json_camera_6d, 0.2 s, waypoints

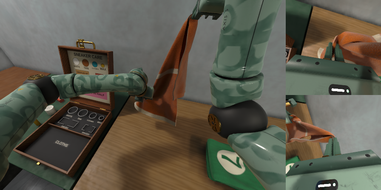R 147 -224 313, 9 -9 99, 13 -99 -10, 3. L 8 11 607, 17 27 95, 96 18 -22, 9. Base. Head 17 40. Camera 591, 0 -76 -64
{"right": {"position": [0.147, -0.224, 0.313], "rotation": [-0.987, -0.143, 0.075, 0.134, -0.985, -0.105], "gripper": 0.003}, "left": {"position": [0.008, 0.011, 0.607], "rotation": [0.234, -0.945, 0.230, 0.958, 0.183, -0.222], "gripper": 0.009}, "base": [0.000, 0.000, 0.000], "head": [0.299, 0.701]}

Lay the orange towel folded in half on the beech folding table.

{"right": {"position": [0.147, -0.228, 0.310], "rotation": [-0.983, -0.169, 0.065, 0.162, -0.981, -0.107], "gripper": 0.000}, "left": {"position": [0.010, 0.014, 0.608], "rotation": [0.235, -0.944, 0.233, 0.958, 0.184, -0.221], "gripper": 0.005}, "base": [0.000, 0.000, 0.000], "head": [0.300, 0.707]}
